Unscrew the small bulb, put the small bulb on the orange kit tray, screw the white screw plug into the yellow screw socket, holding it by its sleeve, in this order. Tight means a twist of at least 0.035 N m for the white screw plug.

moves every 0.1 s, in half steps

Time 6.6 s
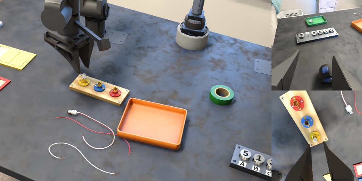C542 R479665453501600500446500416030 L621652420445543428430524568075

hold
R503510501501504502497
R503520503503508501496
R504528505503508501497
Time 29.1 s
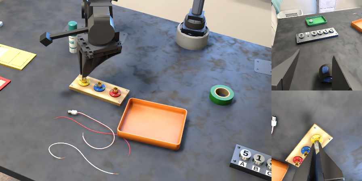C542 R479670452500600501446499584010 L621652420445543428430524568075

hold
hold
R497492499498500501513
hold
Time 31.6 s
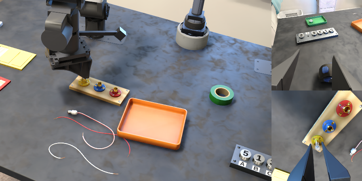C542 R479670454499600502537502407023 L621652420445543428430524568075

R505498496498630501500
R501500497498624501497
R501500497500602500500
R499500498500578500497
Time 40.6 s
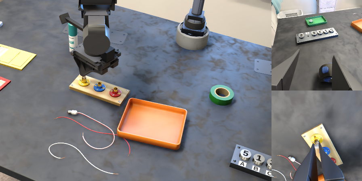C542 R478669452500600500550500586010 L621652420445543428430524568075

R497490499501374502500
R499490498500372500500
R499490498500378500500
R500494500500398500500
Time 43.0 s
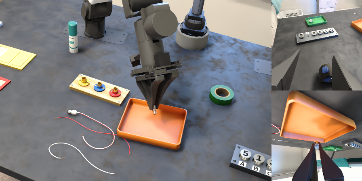C542 R523666418525575438587510548010 L621652420445543428430524568075

R510528492496516480500
hold
hold
hold
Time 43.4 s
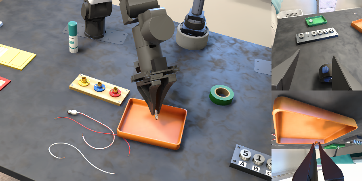C542 R524668417526572436590506543010 L621652420445543428430524568075

R501518502
R501532502
R498538501
R500534500
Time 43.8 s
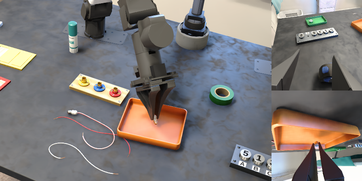C542 R523672417526573436590506543010 L621652420445543428430524568075

R503526501
R500520500500500500514
R498514501
hold
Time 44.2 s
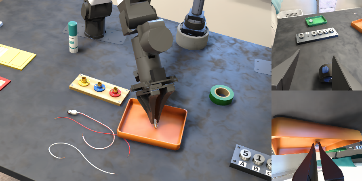C542 R524675416526572435590506543010 L621652420445543428430524568075

hold
R498512505504500500500
hold
hold
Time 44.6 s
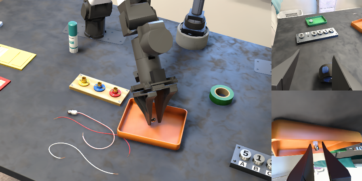C542 R524676417526572436590506543024 L621652420445543428430524568075

hold
hold
hold
hold
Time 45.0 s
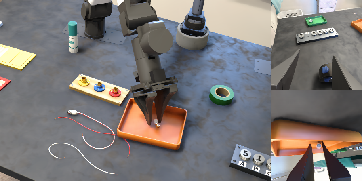C542 R524676417526572436590506543024 L621652420445543428430524568075

R495486509504498505500
R488466513507496512500
R474446515513492532500
R458436514519484553503
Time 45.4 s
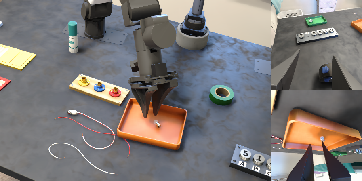C542 R520670419517580442586516548024 L621652420445543428430524568075

R439448514526476565500
R420474510530472565500
R409496515537468565500
R405502514541466561500
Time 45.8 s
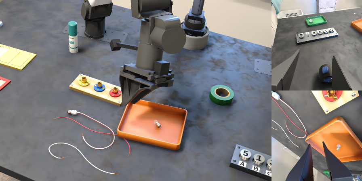C542 R505665422489591461562537569027 L621652420445543428430524567075

R405500510544466556500
R405498505545464553503
R408498506547462548500
R409500508551462547500
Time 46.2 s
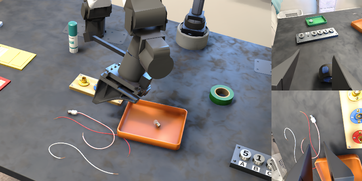C542 R486665423463591484530528591030 L621652420445543428430524568075

R418512509553462541500
R433524509553464535500
R451530507543470528500
R469528504532478520500
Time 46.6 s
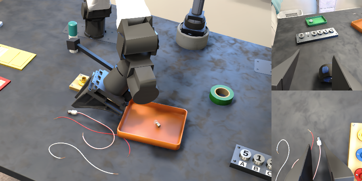C542 R475669425445583501504501600030 L621652420445543428430524568075

R484518502517488510500
hold
hold
hold
R495516504503502503497
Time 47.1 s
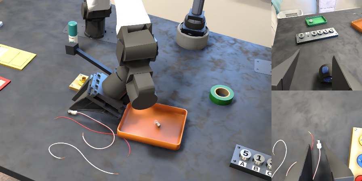C542 R474670425443582503501497600030 L621652420445543428430524568075

R495530504503504503495
R495536504503504501500
R495530504502504499500
R496524501
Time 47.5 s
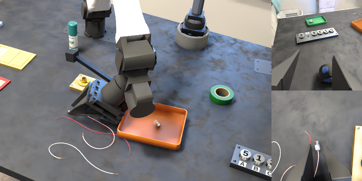C542 R473676425442581505504496600025 L621652420445543428430524568075

R498520501500504500500
R499516503
R499510503500502500497
R500508500502500499497
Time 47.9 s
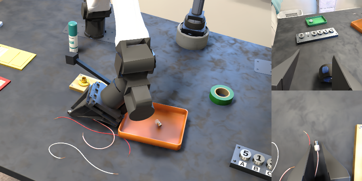C542 R473677425442581506504496600022 L621652420445543428430524568075

R498508501502500499495
hold
R500508500500502500495
hold
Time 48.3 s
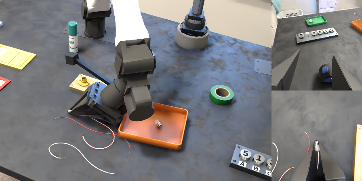C542 R473677425442581506505496600012 L621652420445543428430524568075

R500506500500502500497
hold
R497508499500500500497
hold
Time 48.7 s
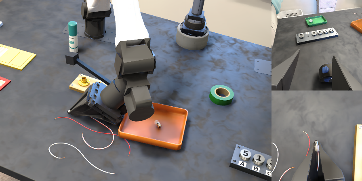C542 R473677425442581506505496600010 L621652420445543428430524568075

hold
hold
hold
R500488500497504497500
R500470500491510493500
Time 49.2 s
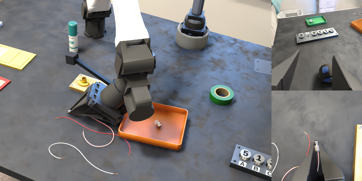C542 R473677425442581506505497600010 L621652420445543428430524568075

R503450501476522484500
R505436502461536472500
R506432504453544467500
R506436509449548464500
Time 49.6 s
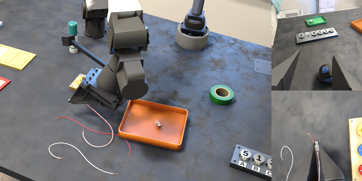C542 R474666426456590498527516595010 L621652420445543428430524568075

R506450521451546463500
R508462536452546461500
R508474548452546461500
R510484556451544459500
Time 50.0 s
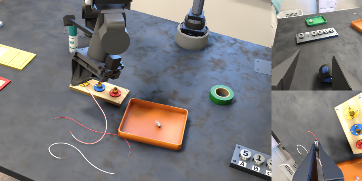C542 R475658432476594477561533572010 L621652420445543428430524568075

R511492565451540459500
R509496567453538456500
R509504567452536455500
R510514563452534455500
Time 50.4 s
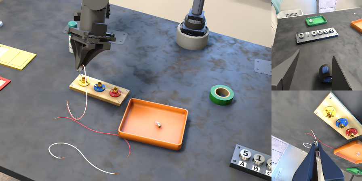C542 R476657444494587451586530542010 L621652420445543428430524568075

R510532552454532454500
R509544539454528454500
R506548526461520462500
R506538515472512472500
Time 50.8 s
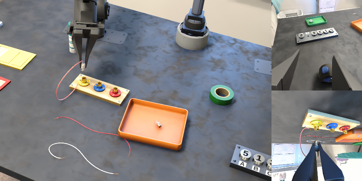C542 R478664452505568427598512517010 L621652420445543428430524568075

R504522505485506484500
hold
hold
hold
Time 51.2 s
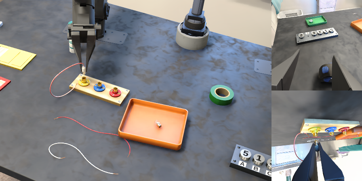C542 R478667453507563422599506514010 L621652420445543428430524568075

hold
hold
hold
hold
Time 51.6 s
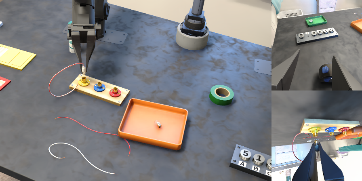C542 R478667453507563423599506514010 L621652420445543428430524568075

R499506498
R500510496
R501514497
R501514497
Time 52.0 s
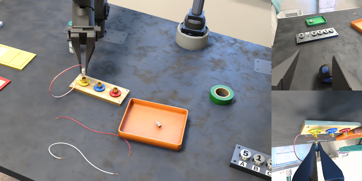C542 R478668452507563422599506514010 L621652420445543428430524568075

R500512500
R500510500499502498500
R500508500498512501500
R498506501498528501500
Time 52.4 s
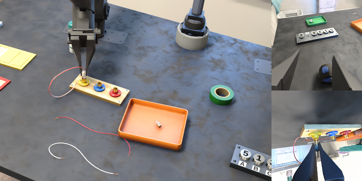C542 R478670452506562422599506512010 L621652420445543428430524568075

R499506503500546500500
R497506503500560500500
R499504503501566502500
R499502503501566502500
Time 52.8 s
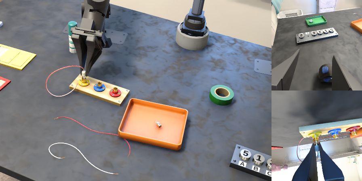C542 R478670453477562425597506476010 L621652420445543428430524568075

R498500501498556501500
R501502502500542500500
R503494501500524500500
R500486500
